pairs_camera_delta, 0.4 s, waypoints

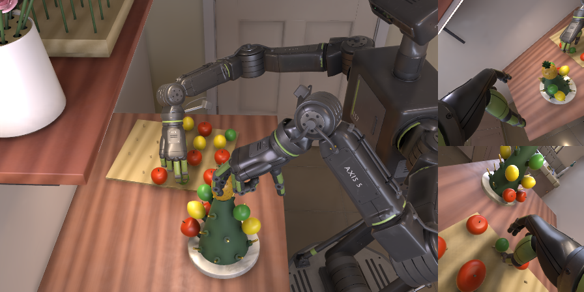R -110 72 1358, 1 75 66, 8 66 -75, 51, tips 15 14 124, 24 79 125, 6 80 125, -10 40 66, -22 39 60. L 61 82 892, 2 75 66, 99 5 -9, 96, tips 15 11 123, 24 -105 124, 6 -105 125, -10 -40 66, -21 -39 60. Base. Camera 1015, -2 -75 -66

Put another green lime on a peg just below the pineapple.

R: position x=+2 y=+19 z=+18 grip=-15 thumb thumb_x=+0 thumb_y=+7 thumb_z=+0 index index_x=+0 index_y=-8 index_z=+0 middle middle_x=+0 middle_y=-9 middle_z=+0 ring ring_x=+0 ring_y=+0 ring_z=+0 little little_x=+0 little_y=+0 little_z=-1 | L: position x=+0 y=+0 z=+0 rotation rx=+0.0 ry=-0.1 rz=+0.1 thumb thumb_x=+0 thumb_y=+1 thumb_z=+0 index index_x=+0 index_y=+0 index_z=+0 middle middle_x=+0 middle_y=+0 middle_z=+0 ring ring_x=+0 ring_y=+0 ring_z=+0 little little_x=+0 little_y=+0 little_z=+0 | base forward=+0 left=+0 turn_left=+0.0
